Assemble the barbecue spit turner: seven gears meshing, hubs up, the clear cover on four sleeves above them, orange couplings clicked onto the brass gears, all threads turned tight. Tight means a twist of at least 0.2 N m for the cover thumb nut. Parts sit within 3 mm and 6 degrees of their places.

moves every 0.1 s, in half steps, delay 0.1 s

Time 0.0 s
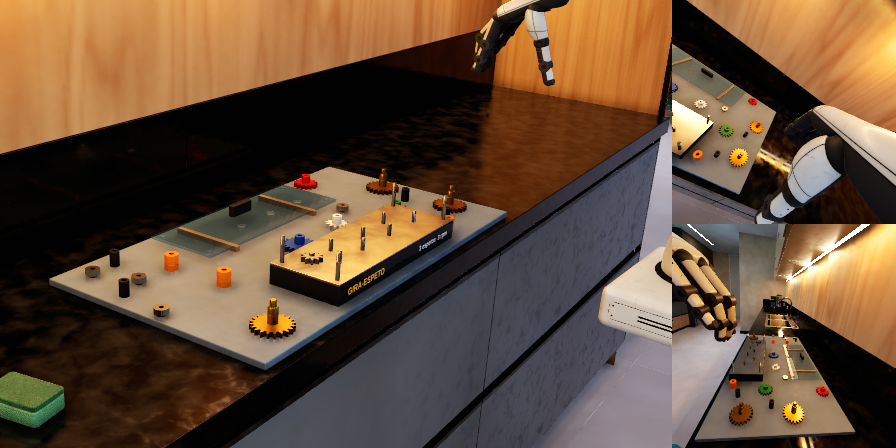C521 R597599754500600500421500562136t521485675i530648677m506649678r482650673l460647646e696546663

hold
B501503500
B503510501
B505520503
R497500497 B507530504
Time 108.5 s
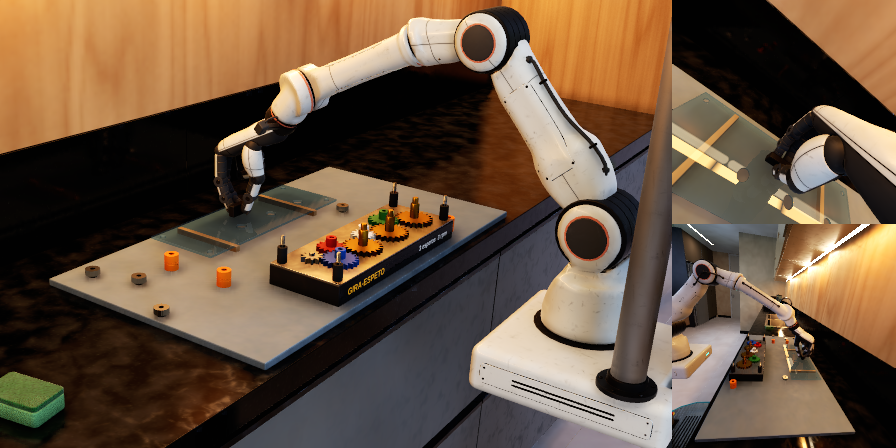C521 R458668720500600500417500555007t522552676i534581678m509581678r486558583l470558575e567565649

R513426490
R531408480r500502499l500501499
R559410460
R587430443
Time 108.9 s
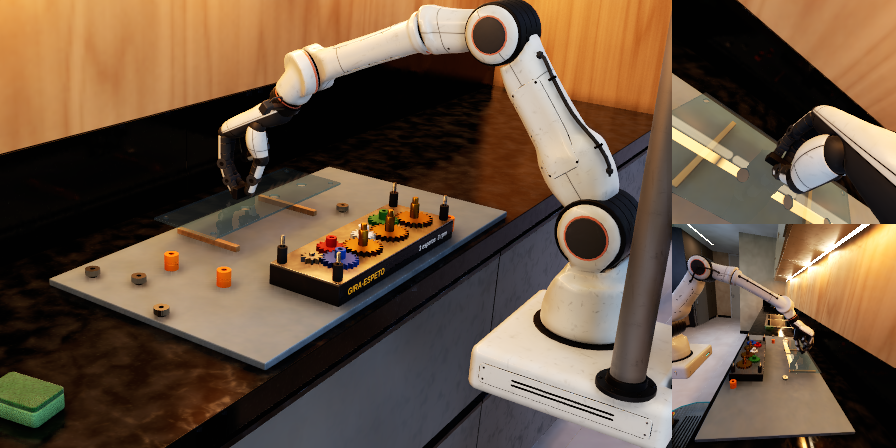C521 R462653718500600501417499555007t522552676i534581678m509581678r486559580l469559573e576557643

R604454432497500497500r499502499
R611466427496500495500
R613476426
R615476425
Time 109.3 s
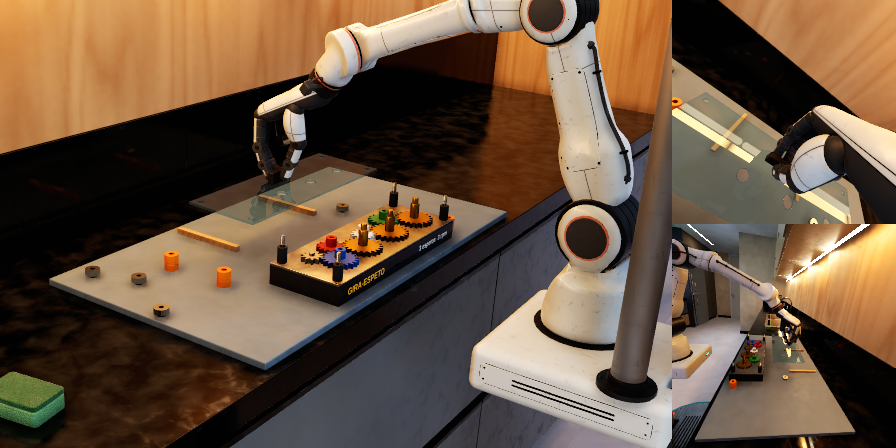C521 R484644703500600501417499556007t522552676i534581678m509581678r485561579l469560572e597547627

R613476426495500493500
R611478427
R599488434495498493500
R585502443
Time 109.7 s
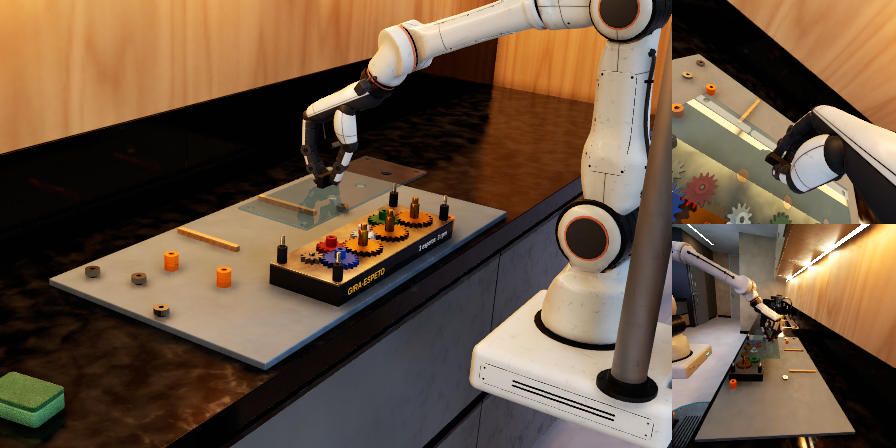C521 R508640687500600500417500556007t522552676i534581678m509581678r485561579l469560572e618545611

R551522465
R519532488
R504524499
hold
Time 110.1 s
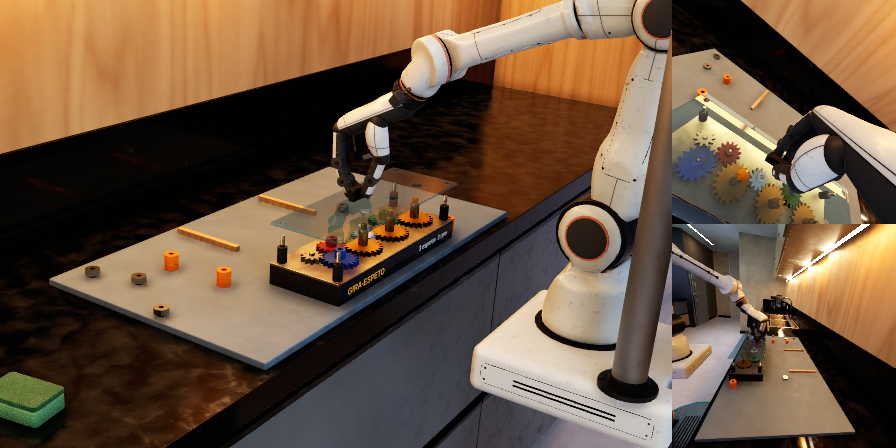C521 R517645681502600499417502555007t522552676i534581678m509581678r485561579l469560572e623545608

hold
R503496501499500498500
hold
R500498500
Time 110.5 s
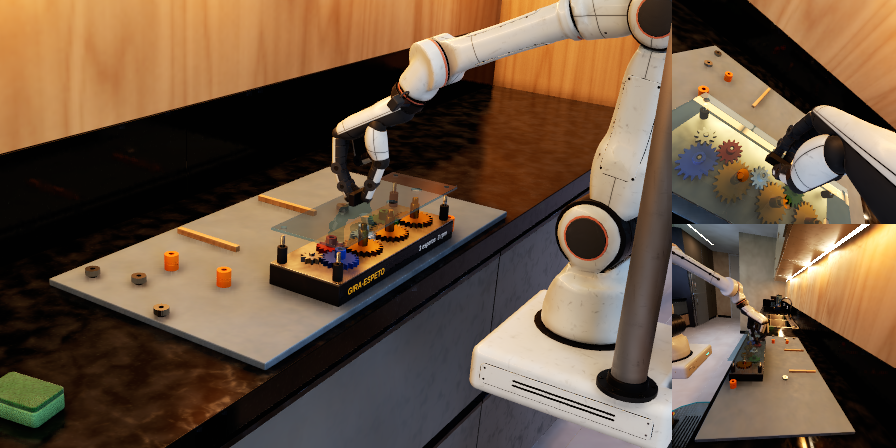C521 R517645681503600498417504555007t522552676i534581678m509581678r485561579l469560572e623545608

R501506497501500502500
R500514496503500503500
R501518497
R502518499
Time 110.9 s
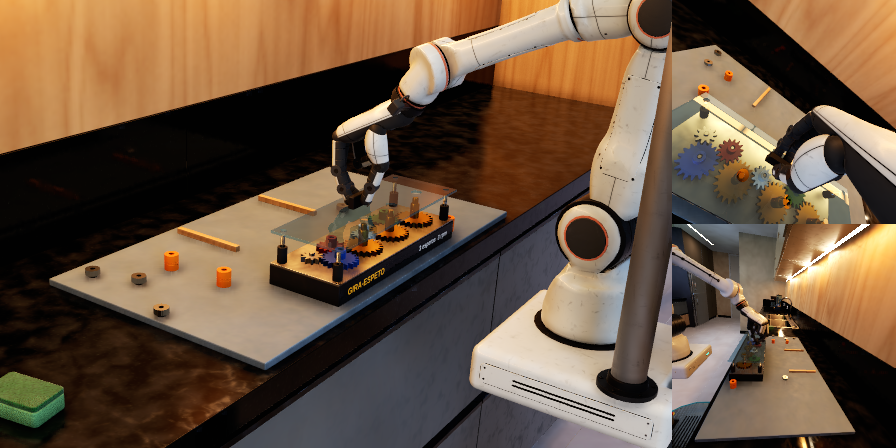C521 R517647681502600500417502555007t522552676i534581678m509581678r485561579l469560572e623545608

R502524499
R502526499
R500516500
hold
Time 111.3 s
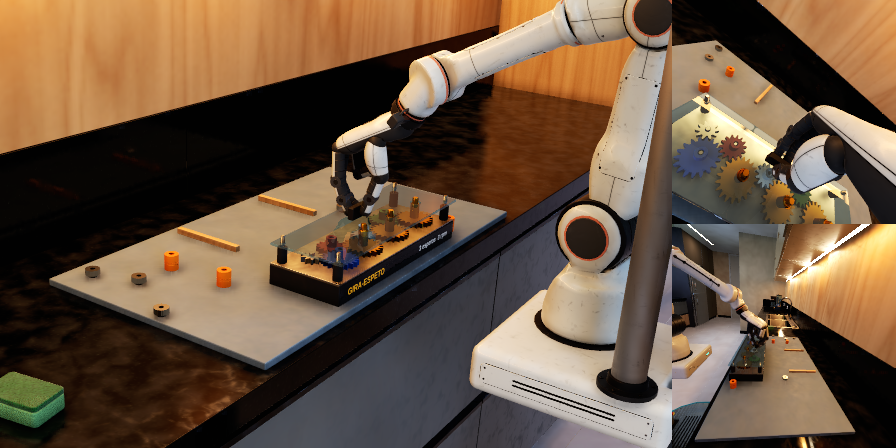C521 R517653681502600500417502555007t522552676i534581678m509581678r485561579l469560572e621545610

hold
R503502501t503527490i497486495m499487495
Rt501509497i499495498m500495498
R502498499t500499500i500501500m500501500
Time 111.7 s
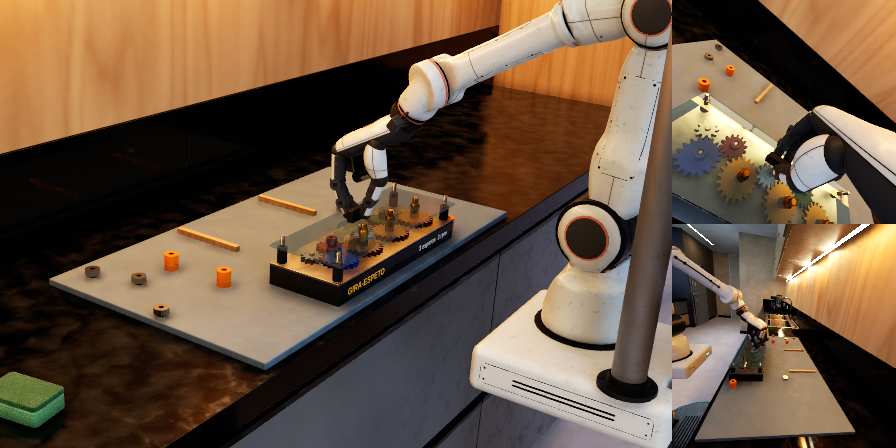C521 R517653681502600500417501555008t522552676i534581678m508581678r485561579l469560572e621545610

R502492499t500499500i500501500m500501500
R502478499t500499500i500502500m500502500
R497462499t500499500i500502500m500502500
R481444495t500495500i500506500m500506500r500499502l500499502
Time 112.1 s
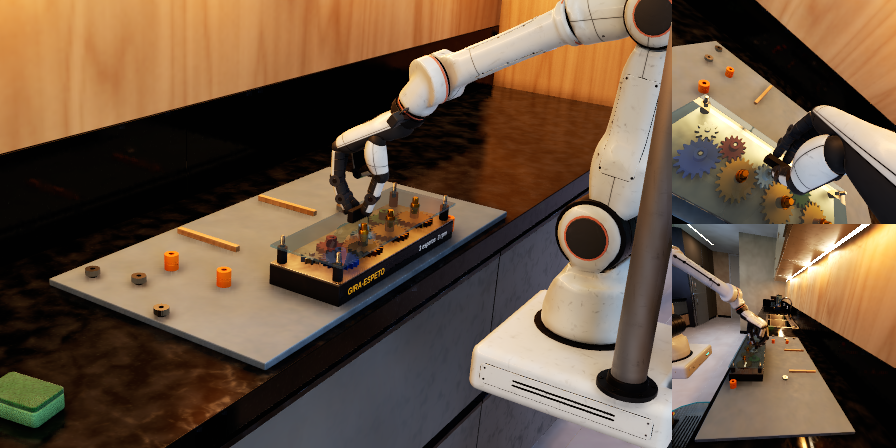C521 R517649681502600500417501555013t521549677i534584678m509584678r485561579l469560572e622545608

R456440487t500497500i500502500m500502500
R423466478t500493500i500506500m500507500r500497508l501497507
R394500470t500493500i500506500m500506500r500498505l501499504
R379524465499500503500r501496506l501498507
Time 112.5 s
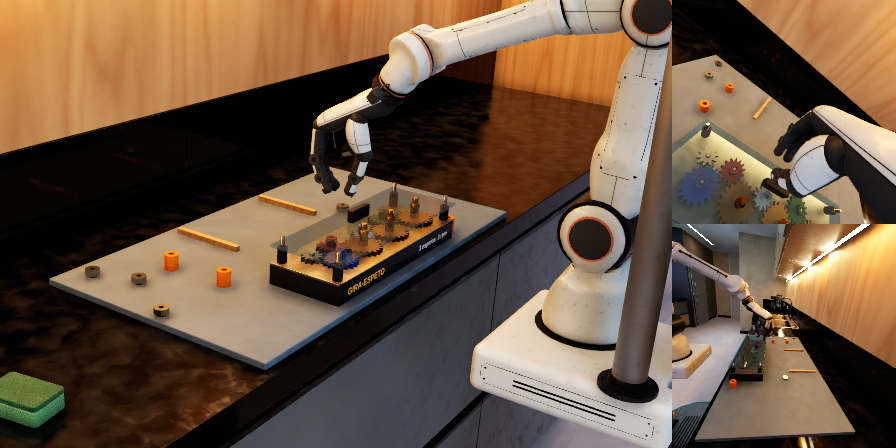C521 R501642676503600500417502555027t521542677i534590678m509591678r486558586l469557578e616544614

R379530465m500503500r501497505l501499506
R379532463
R381532465r500500503
R381532465r500501502l501500501
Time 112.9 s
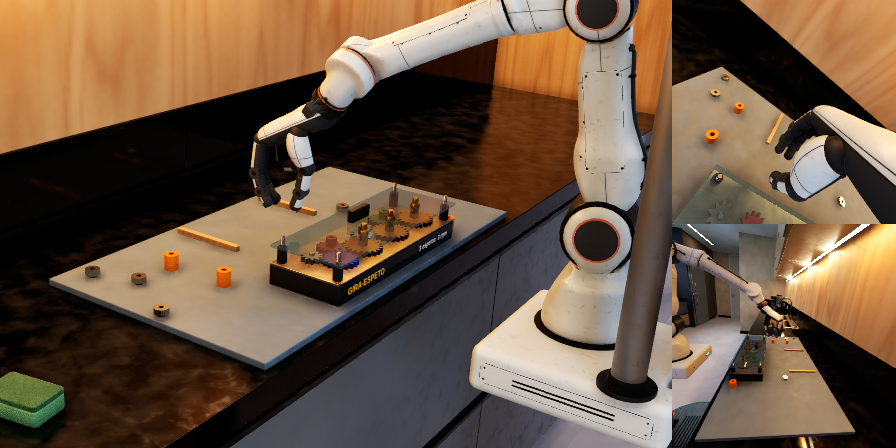C521 R475648669503600500417502555033t521539677i534593678m509594678r486555591l470556584e595546622

R384530466
R384530466r499501502l500500501
R386530467
R393526468
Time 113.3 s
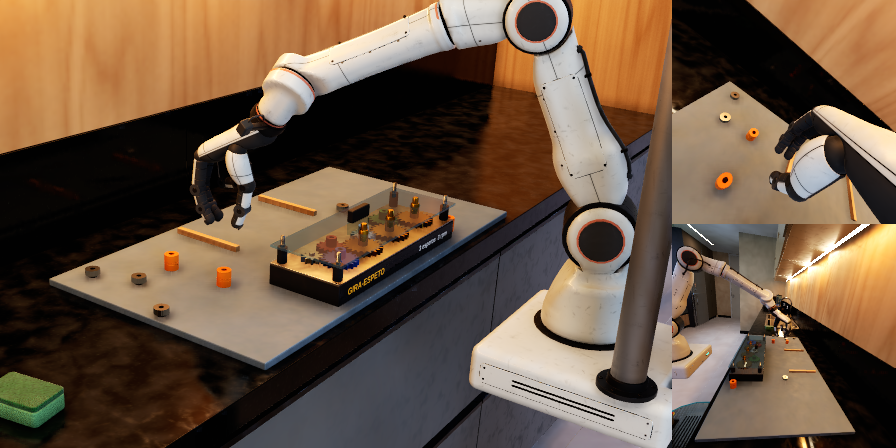C521 R449655661503600499417502555033t521539677i534593678m509594678r486556593l470556585e573554625

R411522475502500506500
R434516480
R457510489
R481502495
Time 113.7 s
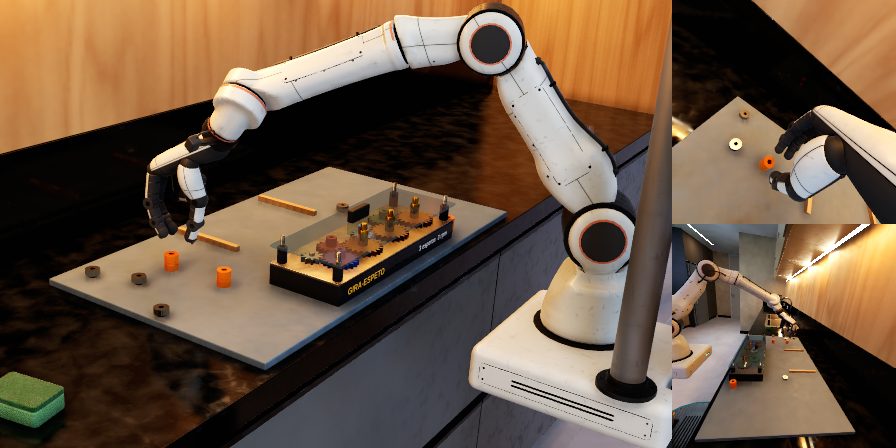C521 R434659656502600500417501555033t521539677i534593678m509594678r486557593l469556585e560562625

R496500500
hold
hold
hold
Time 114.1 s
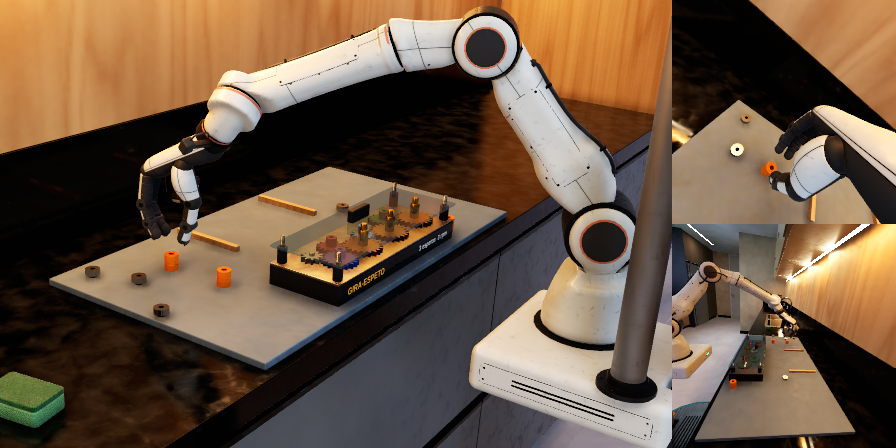C521 R433659656500600501417500555033t521539677i534593678m509594678r486557593l469556585e560562625

hold
R505498502
hold
hold
hold
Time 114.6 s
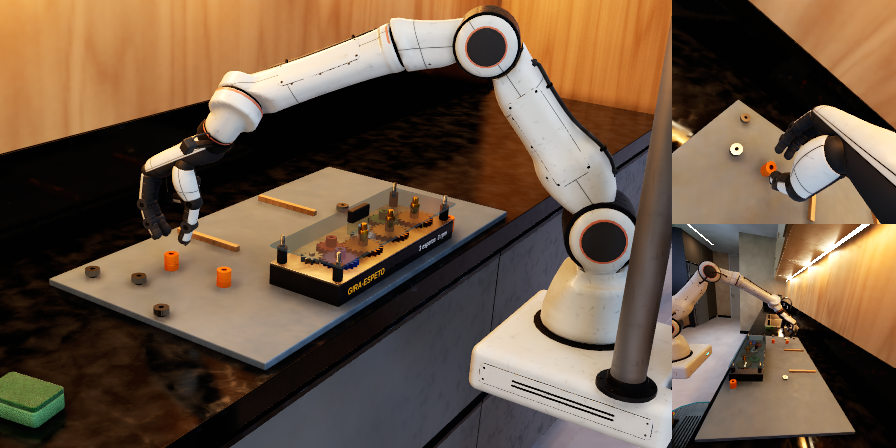C521 R433659656500600500417500555033t521539677i534593678m509594678r486557593l469556585e560562625

R503512501
R503526501
R503538501
R502538499
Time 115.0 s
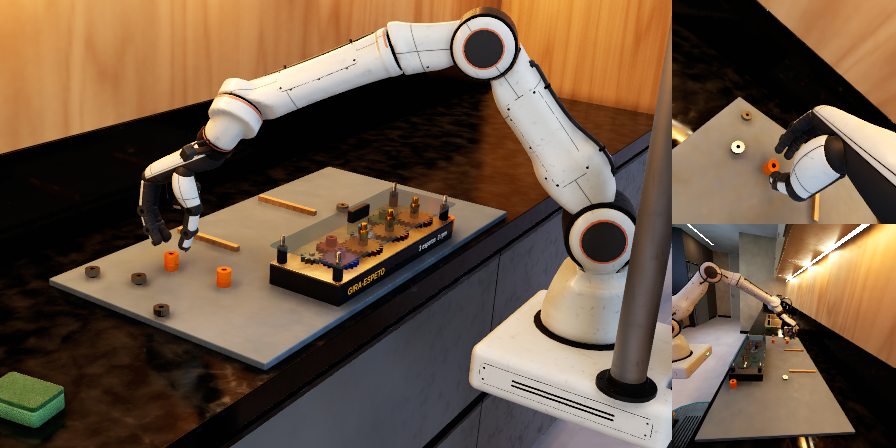C521 R433664656500600500417500555033t521539677i534593678m509594678r486557593l469556585e559563625

R504538500
R504530500
R503514501
R502502499
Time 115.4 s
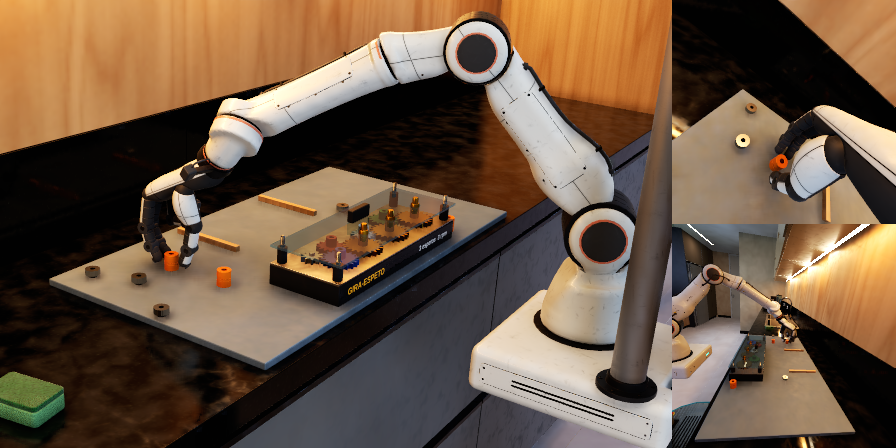C521 R433671656500600500417500555033t521539677i534593678m509594678r486557593l469556585e557565626

hold
Rt500503500i500497500m500497500
R503498501t500505500i500494500m500494500
Rt500505500
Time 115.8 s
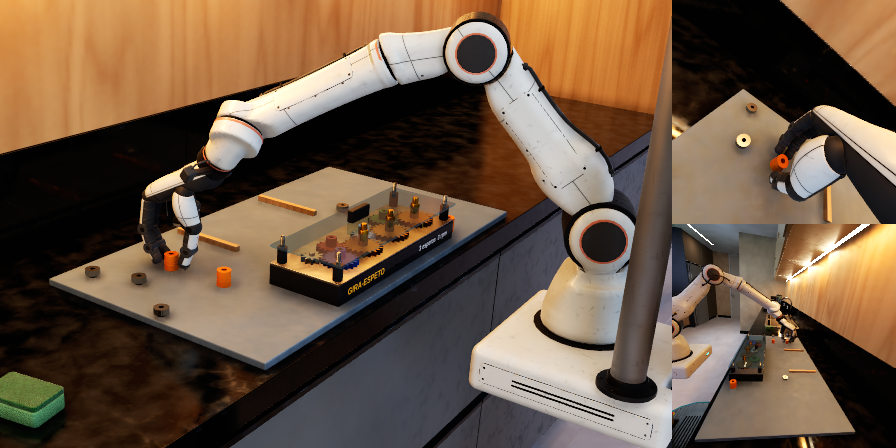C521 R433671656500600500417500555028t521541677i534591678m509591678r486557593l469556585e557565625

Rt500505500i500494500m500494500
Rt500504500i500494500m500494500
Rt500504500i500494500m500494500
Rt500501499i499498499m500499499
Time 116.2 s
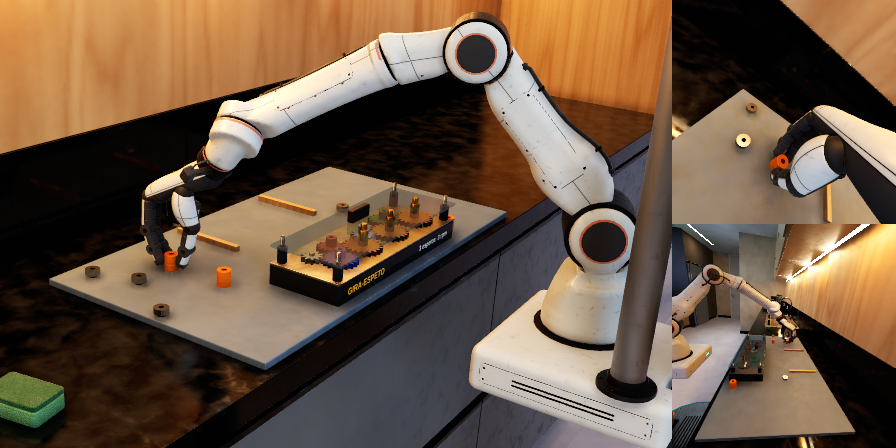C521 R433671656500600500417500555018t521545677i534585679m509584679r486557593l469556585e557565626

Rt501513496i498494498m500495497r500501498l501500498
Rt502525492i498490496m500491495r500500496l501500496
Rt503532489i497485495m499486494r500500496
Rt503530489i497484494r500500496l501501496
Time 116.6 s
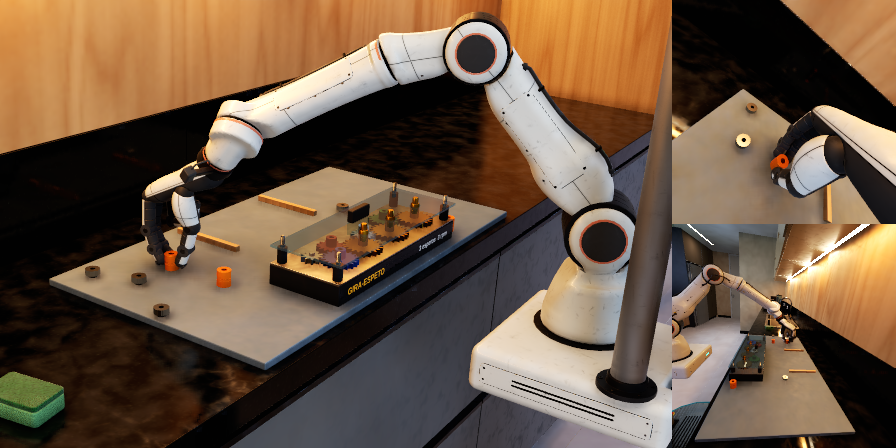C521 R433671656500600500417500555015t521548676i534584678m509584678r486557590l470556582e557565626

Ri497483494m499485493r500501496l501501496
Rm500486494r500501496
Rr500501496l500501497
Rr500501496l500501497
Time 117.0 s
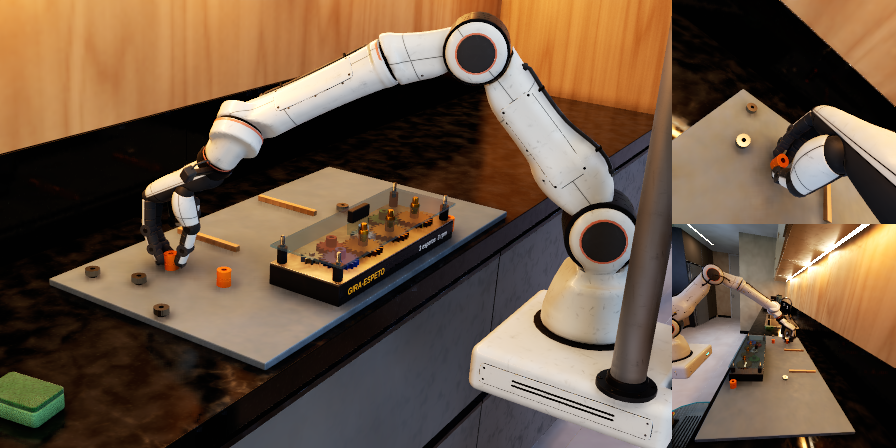C521 R433671656500600500417500555014t521548676i535584678m509584678r486557585l470557577e557565626

R503494501
R504478500r500501497l500501497
R509460501
R525442503500504500500r499502498l500501497
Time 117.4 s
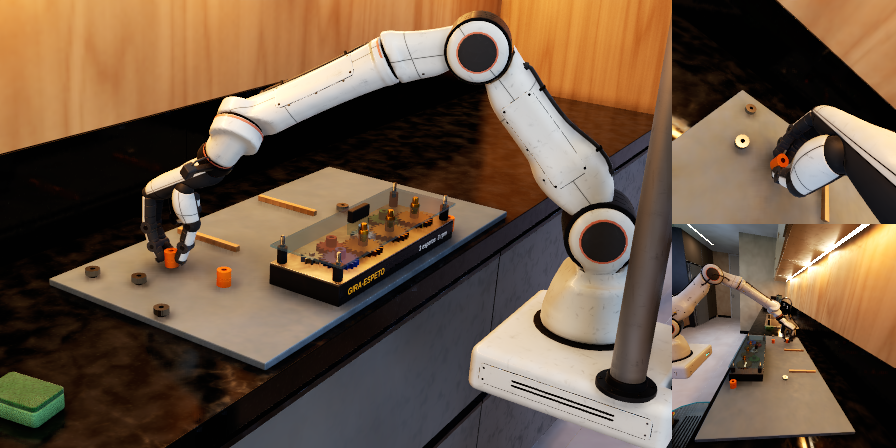C521 R433667656500600501417500555014t521548676i535584678m509584678r486558581l469559574e559563625

R546438503500512500500
R566450504500528500500
R579468506499544498500r500502499
R602476510499554498500
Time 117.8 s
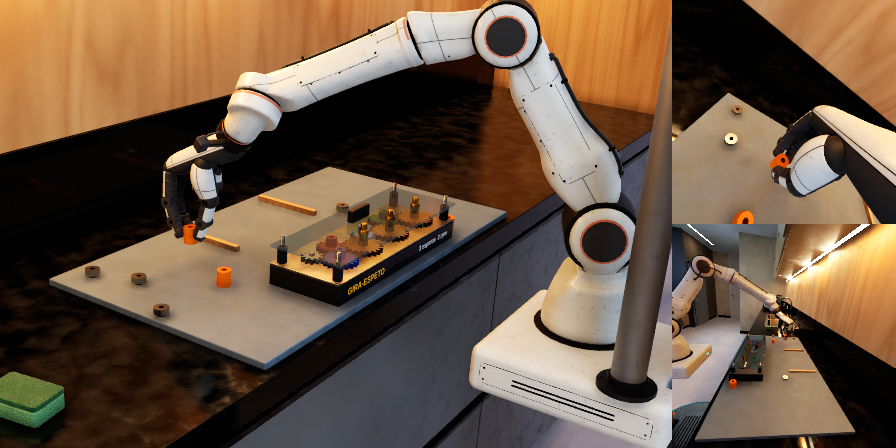C521 R446657657499600500429499571014t521548676i535584678m509584678r486560580l469559572e569556623

R625474512499560498500
R634470513501562497500
R638470513500564496500
R637470511500564494500
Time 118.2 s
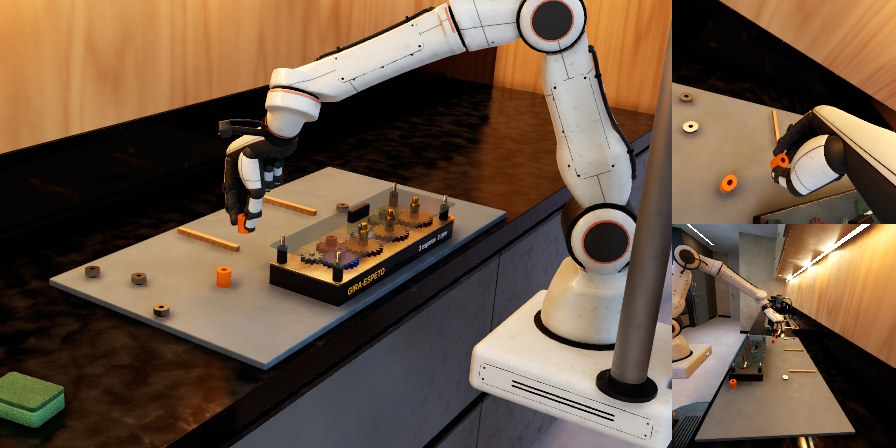C521 R473651660498600500468499595014t521548676i535584678m509584678r486561580l469559572e586549619

R637472511500562494500
R637472511500562494500
R634472513500562494500
R618476510500554494500
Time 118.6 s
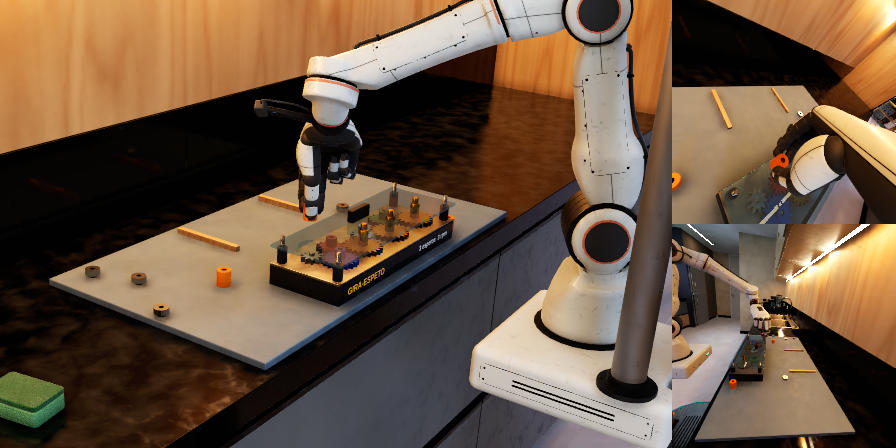C521 R501645662498600500513500599014t521548676i535584678m509584678r486561580l469559572e601545617

R602480510500546494500
R574484508500534494500
R550490506500524494500
R525496503499512496500
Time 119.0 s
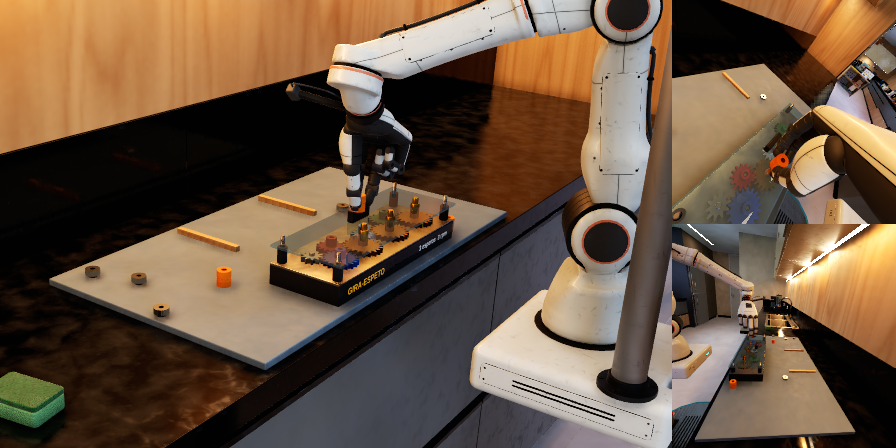C521 R518641664499600500538500592014t521548676i535584678m509584678r486561580l469559572e608545616

hold
hold
R502500499500500496500
hold
